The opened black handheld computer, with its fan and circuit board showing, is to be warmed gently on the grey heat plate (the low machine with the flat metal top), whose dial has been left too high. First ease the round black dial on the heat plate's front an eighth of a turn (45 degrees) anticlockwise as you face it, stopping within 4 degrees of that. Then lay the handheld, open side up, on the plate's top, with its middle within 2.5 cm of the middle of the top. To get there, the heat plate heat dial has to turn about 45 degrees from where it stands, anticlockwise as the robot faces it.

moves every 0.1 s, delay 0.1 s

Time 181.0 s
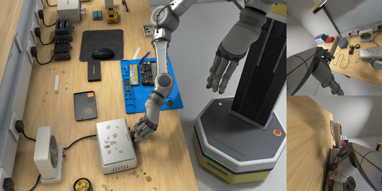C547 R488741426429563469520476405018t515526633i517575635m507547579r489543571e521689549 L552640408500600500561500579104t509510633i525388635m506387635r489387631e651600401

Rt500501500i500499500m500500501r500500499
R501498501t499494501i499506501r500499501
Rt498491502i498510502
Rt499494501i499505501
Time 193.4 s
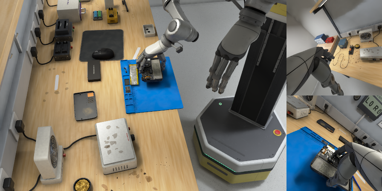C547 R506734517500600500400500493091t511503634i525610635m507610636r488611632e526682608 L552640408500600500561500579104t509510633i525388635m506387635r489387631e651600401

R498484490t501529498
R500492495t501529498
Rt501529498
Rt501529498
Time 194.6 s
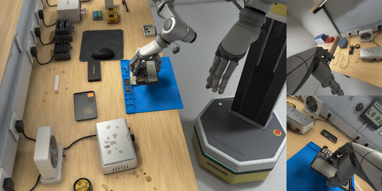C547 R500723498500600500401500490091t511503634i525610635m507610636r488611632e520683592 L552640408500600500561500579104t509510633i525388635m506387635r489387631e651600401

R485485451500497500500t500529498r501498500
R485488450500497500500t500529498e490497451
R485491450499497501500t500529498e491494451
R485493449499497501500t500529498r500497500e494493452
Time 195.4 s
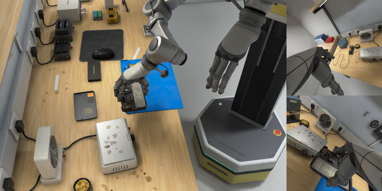C547 R485717453500600500402501481091t511503634i525610635m507610636r489611631e513679547 L552640408500600500561500579104t509510633i525388635m506387635r489387631e651600401

R484498450499497501500t500529498e506487451
R485498450499497501500t500529498e508485450
R484498449t500529498e511483448
R484501450499498502500t500529498e515482446
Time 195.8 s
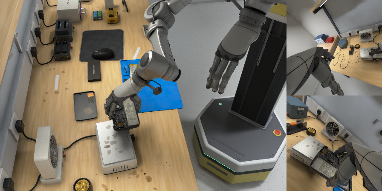C547 R478718432501600501403501478091t511503634i525610635m507610636r489610632e516673527 L552640408500600500561500579104t509510633i525388635m506387635r489387631e651600401

R485504451499497501500t500529498e520480445
R488510461t500529498e522483452
R493517476499499502500t500529498
R497519491t500529498
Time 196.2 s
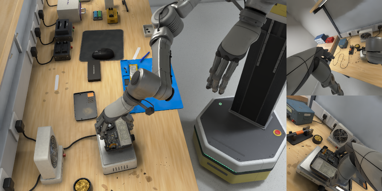C547 R473723415501600501403501475091t511503634i525610635m507610636r489610632e523666508 L552640407500600500561500579104t509510633i525388635m506387635r489387631e651600401

R499515499t500529498
R500508502t500529498
R501503502t500529498
Rt500529498
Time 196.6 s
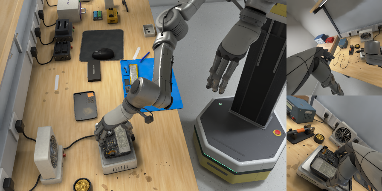C547 R472727414500600500403500475091t511503634i525610635m507610636r489610632e526667506 L552640408500600500561500579104t509510633i525388635m506387635r489387631e651600401

Rt500529498
Rt500529498
Rt500529498
Rt500529498
R501497503t500529498
Rt500529498
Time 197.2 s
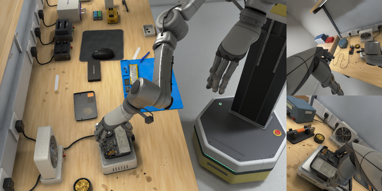C547 R472728414499600500403499475091t511503634i525610635m507610636r489610632e526668507 L552640408500600500561500579104t509510633i525388635m506387635r489387631e651600401

Rt500529498
Rt500529498
Rt500529498
R502498501t499525500i500488503
Rt499521501i500493502m500494500r500497500
Rt497501501i500507496m500503497r500502498
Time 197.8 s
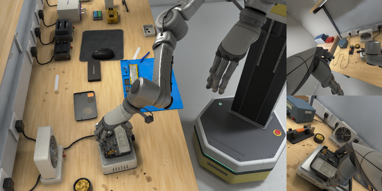C547 R472728415499600500403499475091t511503634i525610635m507610636r489610632e526668507 L552640408500600500561500579104t509510633i525388635m506387635r489387631e651600401

Rt495473492i499522487m500522488r500514492
Rt495463485i500528481m500527483r500525485
Rt496465483i500525481m500524483r500524484
Rt498480485m499511489r500520484
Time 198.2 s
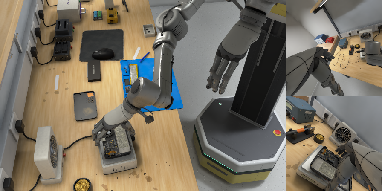C547 R472727415499600500403499475104t507474626i525634621m507633622r489629621e525668507 L552640408500600500561500579104t509510633i525388635m506387635r489387631e651600401

Ri500506494m499506493
Rm500504496
hold
R501497502i500500499
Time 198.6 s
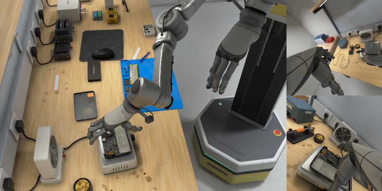C547 R472727415499600500403499475104t506462615i525643612m506642613r489643608e526668507 L552640408500600500561500579104t509510633i525388635m506387635r489387631e651600401

R501490502
R501481502
R504469502
R508460503500500499500
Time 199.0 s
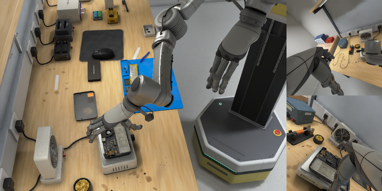C547 R472722415499600500403499475104t506461615i525642612m507643612r489643608e523666509 L552640408500600500561500579104t509510633i525388635m506387635r489387631e651600401

R516457505
R522461507e490492507
R522470507
R516479505
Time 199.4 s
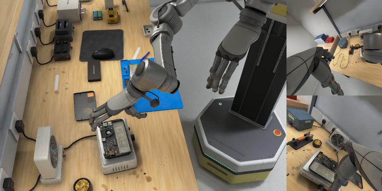C547 R478708416500600499403499475104t506461615i525642612m507643612r489643608e519664512 L552640408500600500561500579104t509510633i525388635m506387635r489387631e651600401

R509489503
hold
hold
hold
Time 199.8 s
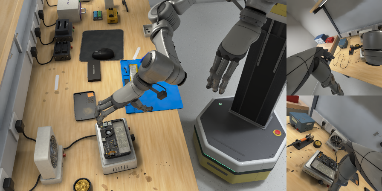C547 R482703418500600500403500475104t506461615i525642612m507643612r489643608e518664513 L552640408500600500561500579104t509510633i525388635m506387635r489387631e651600401

hold
hold
hold
hold
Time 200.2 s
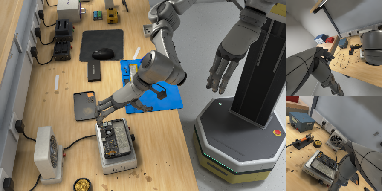C547 R482703418500600500403500475104t506461615i525642612m507643612r489643608e518664513 L552640408500600500561500579104t509510633i525388635m506387635r489387631e651600401

hold
hold
hold
hold
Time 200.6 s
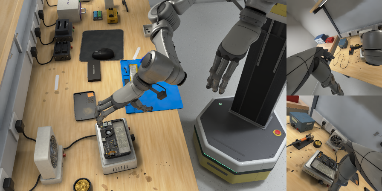C547 R482703418500600500403500475104t506461615i525642612m507643612r489643608e518664513 L552640408500600500561500579104t509510633i525388635m506387635r489387631e651600401

done
